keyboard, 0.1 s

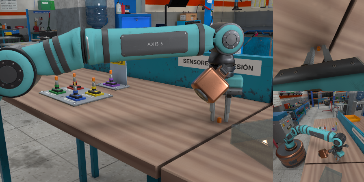R 233 280 768, 0 100 0, 96 0 -27, 27. Camera 296, -1 25 97, 100 2 0

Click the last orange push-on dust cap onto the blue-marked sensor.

> a1 f1 x27
